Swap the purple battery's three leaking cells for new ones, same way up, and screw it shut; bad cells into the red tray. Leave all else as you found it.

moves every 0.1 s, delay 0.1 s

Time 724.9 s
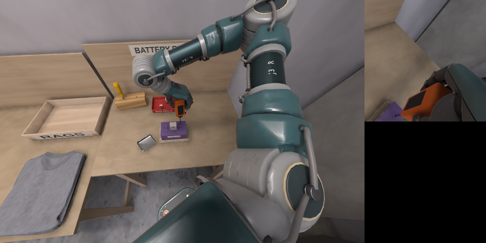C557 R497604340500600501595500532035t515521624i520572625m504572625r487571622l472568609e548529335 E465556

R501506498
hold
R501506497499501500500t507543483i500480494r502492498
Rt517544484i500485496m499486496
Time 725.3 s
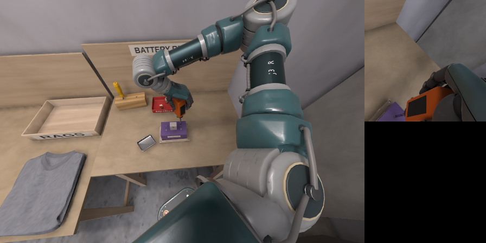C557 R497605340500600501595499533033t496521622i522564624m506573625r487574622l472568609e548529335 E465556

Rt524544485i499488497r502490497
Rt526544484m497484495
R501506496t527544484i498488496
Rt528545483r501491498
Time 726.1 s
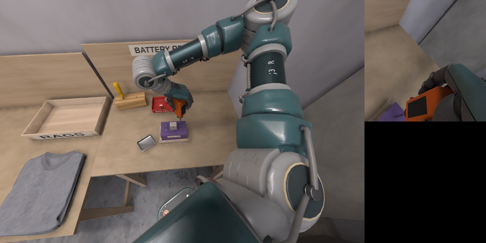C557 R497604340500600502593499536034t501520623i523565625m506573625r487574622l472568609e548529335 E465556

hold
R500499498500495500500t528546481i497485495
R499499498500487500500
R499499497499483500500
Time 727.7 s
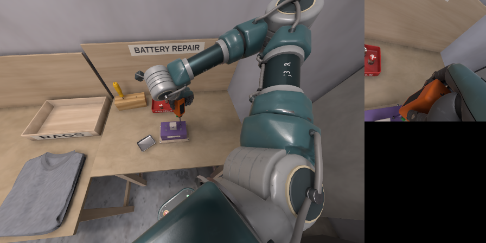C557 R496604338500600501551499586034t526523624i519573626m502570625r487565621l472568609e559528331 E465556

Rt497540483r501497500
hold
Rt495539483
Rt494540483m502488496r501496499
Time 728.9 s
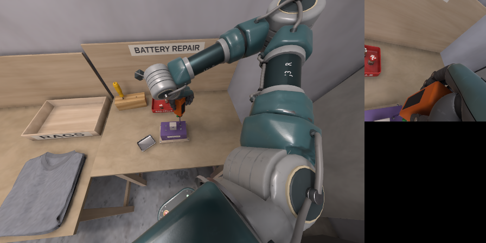C557 R496603338499600501551500586035t518521624i521572626m503571626r487568622l472568609e559528331 E465556

R500495498
R500493497500503500500i498477492r501492497
R500493496500509500500
R500495493500518500500
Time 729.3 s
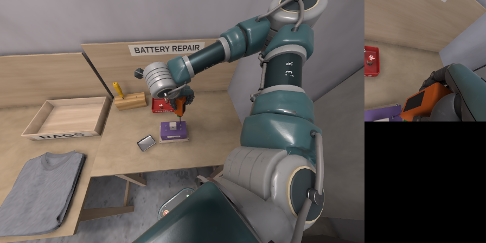C557 R496601338499600501556500583036t513520624i522570625m504572626r487570622l472568609e559528332 E465556

R501497491500529500500m500486495r502492498
R502498489499535500500e482499505
R503499488499536500500e484497503
R503499490499530500500e490500502
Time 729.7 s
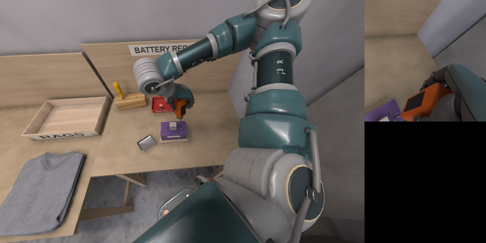C557 R498601334499600500587501550036t513520624i521570625m503572626r487570622l472568609e551527333 E465556

R502499493499519500500t503543483e495501501
R501499496499509500500e500503501
Re500501500
hold
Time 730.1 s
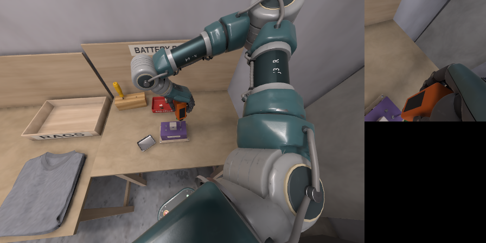C557 R498601333499600499594501533036t513520624i521570625m503572626r487570622l472568609e550527334 E465556

hold
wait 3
Rt504543483
R499498498
hold
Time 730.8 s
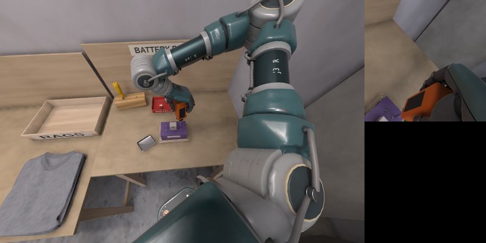C557 R498601333499600499594501533036t513520624i521570625m503572626r487570622l472568609e550527334 E465556

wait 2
R500499499
R501500500
hold
R500500499
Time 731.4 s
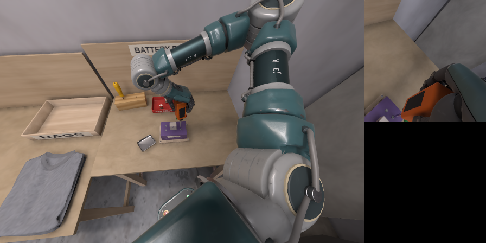C557 R498601333499600499594501533036t514520624i521570625m503572626r487570622l472568609e550527334 E465556

R500502498t505543483
R499504498
R500506498
R500507498
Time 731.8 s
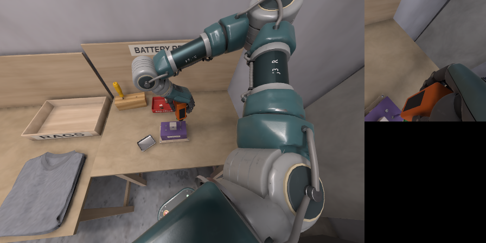C557 R498603333499600499594501533036t515520624i521571625m503572626r487570622l472568609e550528334 E465556

R500507498
hold
hold
hold
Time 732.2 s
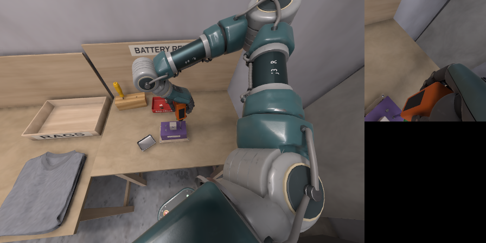C557 R498603334499600500594501533036t516520624i521571625m503571625r487569621l472568609e549528335 E465556

hold
hold
R500505498500501500500
hold
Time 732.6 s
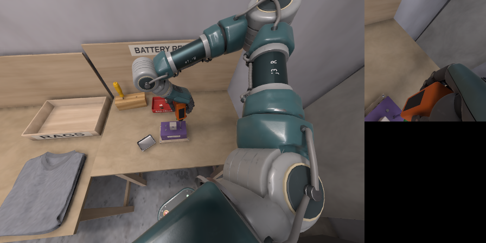C557 R498603334499600500594501533036t516520624i521571625m503571625r488569621l472568609e549528335 E465556

hold
hold
hold
Rt502543483r501494498
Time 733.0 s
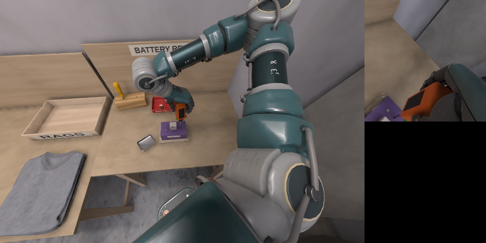C557 R498603334499600500595501533036t516520624i521571625m503571625r488569621l472568609e549528335 E465556

R500505498
hold
R500505498
Rt501543483r501495499
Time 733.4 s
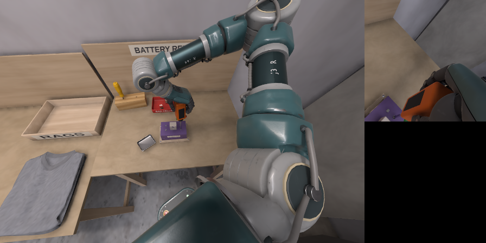C557 R498604334499600500595501533036t516520624i521571625m503571625r487569621l472568609e549528335 E465556

R501505497500501500500
hold
R500506498
hold
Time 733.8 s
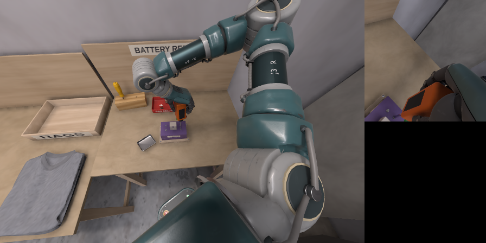C557 R498604334499600500595501532036t515520624i521571625m503572625r487570621l472568609e549529335 E465556

R500505498
hold
hold
R500505498
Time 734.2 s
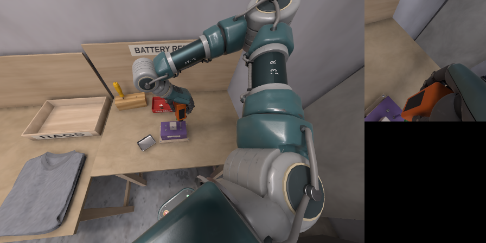C557 R498604334499600500595501532036t515520624i521571625m503572625r487570621l472568609e549529335 E465556

hold
R500506498500501499500
hold
R500505498
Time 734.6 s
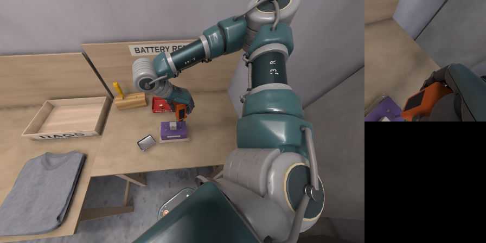C557 R498604334500600500595500531036t515520624i521571625m503572625r487570621l472568609e549529335 E465556

hold
R501505498
hold
R500505498500501500500
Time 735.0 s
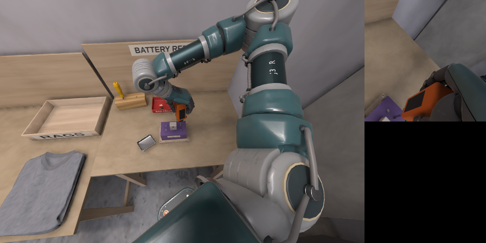C557 R498604334500600500595500531036t512521624i521570625m503572625r487571621l472568609e549529335 E465556

R500505498
Rt509543483i498478493m501484495r502493498
hold
R500506497t516543483i498481494
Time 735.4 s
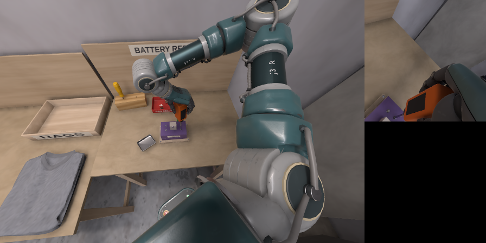C557 R498604334500600500595500532035t505520623i521568625m504573626r488574622l472568609e549529335 E465556

Rt520543484i499483495r500491498
Rt524544483r500491498
Rt525545483
Rt526545483
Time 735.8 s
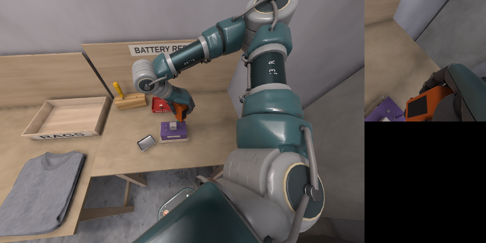C557 R498604334500600500595500533035t501520622i521566624m505573625r488576621l472568609e548529335 E465556

R500499499500500500500t527545482
Rt528545481r500492498
hold
hold
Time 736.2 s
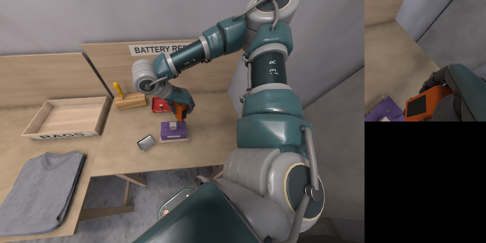C557 R498604334500600500594500535035t503520623i521567625m505573626r488575621l472568609e549529335 E465556

hold
R499499499500495500500i498482494m498483494r500493499
R499498498500487500500
R498498498500483500500
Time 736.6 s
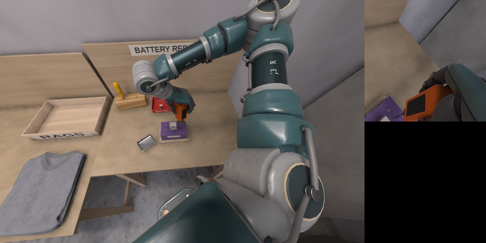C557 R498604334500600500589500545036t508520624i521568625m504573626r486573621l472568609e550528334 E465556

R498499499500482500500
R498499499500482500500
R498499498500482500500t517544481i499477493r501495499
R499499498500482499500e510498497
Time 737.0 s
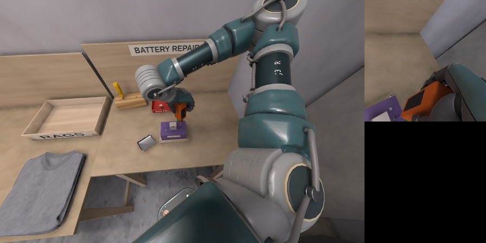C557 R497604334499600500575500566036t518521624i520571626m503572625r486570620l472568609e552529334 E465556

R499499498500482500500
R499498498500486500500t508542482i500475491m501487495r501498500
R499497498500492500500
R499496498501495500500t501540483i500473491
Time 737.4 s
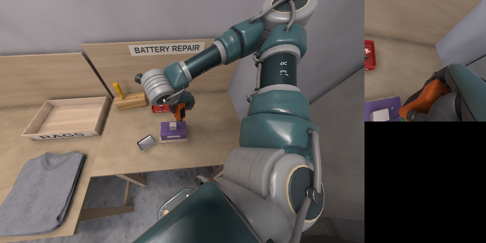C557 R497604333500600500556500583033t527523624i519573626m503570625r487567620l472568609e556528332 E465556

R498495498501496500500
R499493498500497501500t498539484r500498500
R499493498t497539484i502473492
R500494498t495539484m502488496
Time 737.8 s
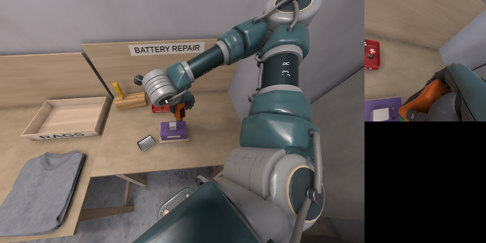C557 R497603333500600500552500586033t527523624i517573625m502569625r487566620l472568609e558528332 E465556

R500496498501500500500
Rt493539484r501498500
hold
Rt492540483
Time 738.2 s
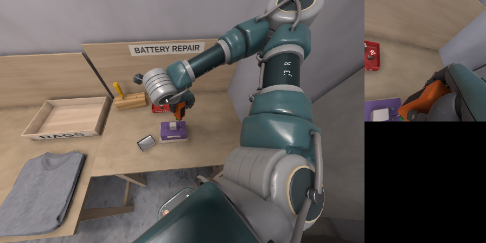C557 R497602333500600501552500586034t525523624i518573625m503570625r488567621l472568609e558528332 E465556

hold
R499498498t493540483r500496499
R499497498
R497495495500503500500t494540483m502486494
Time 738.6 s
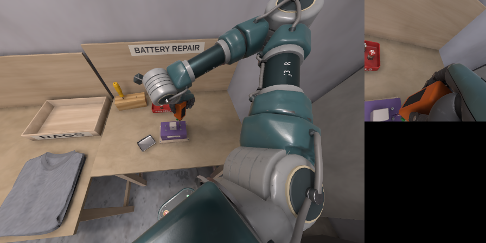C557 R497602333500600500552500586034t521522624i518573626m503571626r487569622l472568609e558528332 E465556

R494494488500509499500
R484495482500518499500t494541483i502474492
R470497478500529499500e440482505
R462498486499535499500e436481501
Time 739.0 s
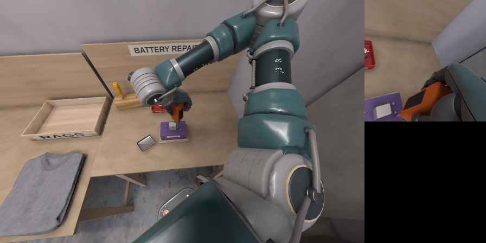C557 R490601327500600500571500570036t514521624i521571626m504572626r487571622l472568609e542524334 E465556

R461497503499536499500e448491499
R470499513499530500500
R484500513500519500500t503542483i499478492
R494500507500509500500
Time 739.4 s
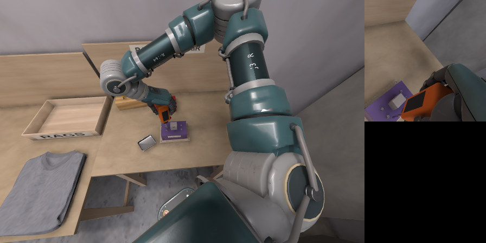C557 R479601330502600499593499537036t512521624i521570625m504572626r487572622l472568609e529522334 E465556

hold
hold
Rt504543483i499478493
hold
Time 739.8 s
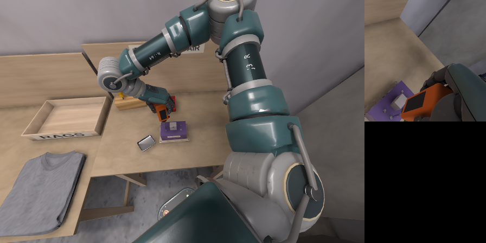C557 R478601331502600499594499533036t512520624i520570625m504572626r487571622l472568609e527523334 E465556

hold
R499500498
R499501498t505543483
R499503498
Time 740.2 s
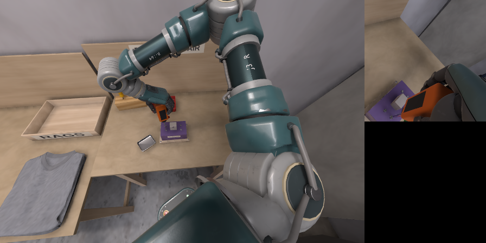C557 R478602331502600499594499533036t512520624i520570625m504572626r487571622l472568609e526523334 E465556

R499505499
R499507499
R500506498
R500506498
